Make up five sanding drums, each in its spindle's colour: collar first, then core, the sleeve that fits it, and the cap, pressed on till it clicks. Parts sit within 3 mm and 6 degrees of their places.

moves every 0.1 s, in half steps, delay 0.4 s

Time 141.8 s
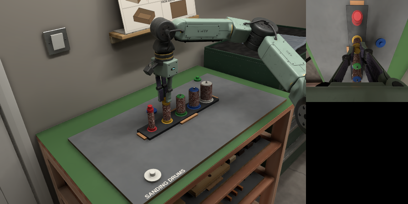C529 R503614464500600500436500576015e590569484

R500498500500500500513
hold
hold
hold
R500500500
hold
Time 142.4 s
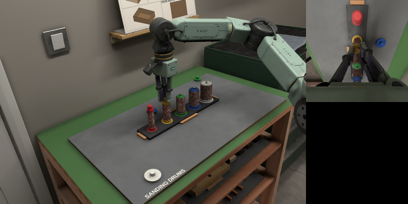C529 R503614464500600500436500576016e590568484

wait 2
R502486502
R503472508
R516468532
R529474562
R538490585
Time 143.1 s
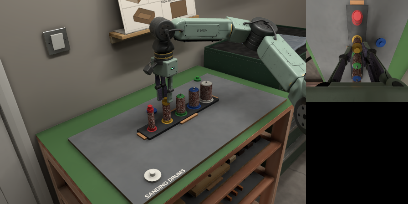C529 R503613464500600500435500576028e590568484

R543508594
R544520598
R544522598
R545522596
R544520598
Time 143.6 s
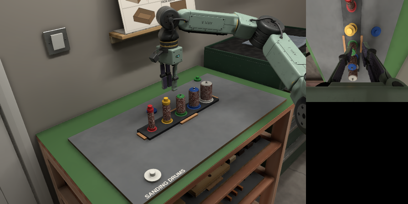C529 R509608478500600500435500576028e596567485

R544520600
R546520600
R545520596
R544520598
R543520596
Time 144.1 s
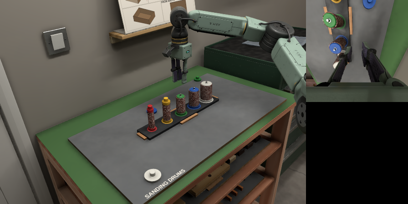C529 R521613504500600500435500576028e607573488

R544522598
R544522598
R543522596
R539524591
R536528585
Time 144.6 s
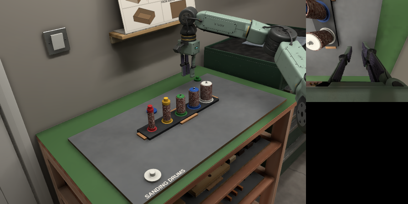C529 R533618530500600499435501576028e611578490

R528530568
R520530549
R511528528
R503522510
hold
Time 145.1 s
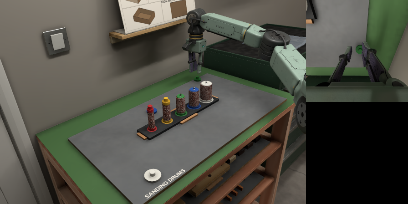C529 R544625554500600499436501576028e607582491

R500502500
hold
hold
R500518500
R500534498500500500481
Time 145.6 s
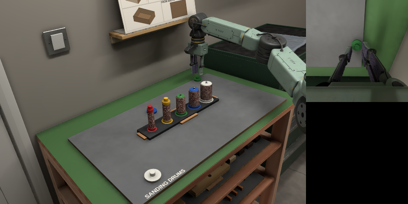C529 R547630559500600500435500576028e605585492

R500532498
R500518500
hold
hold
R500490498
R497476490
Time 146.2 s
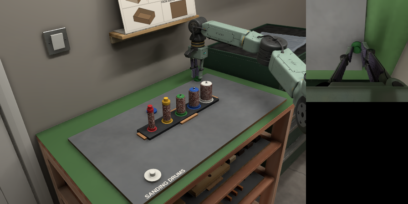C529 R547636558500600500435500576016e606588492

R488460466500500500504
R479454439
R472456420
R469460410
R467464405
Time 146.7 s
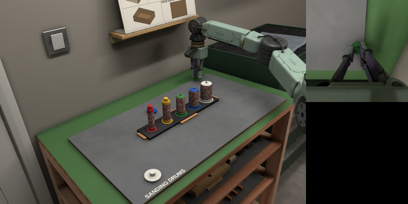C529 R546634558500600500435500576015e607587492

R466466403
R466466403
R467468405
R466466403
R466468403
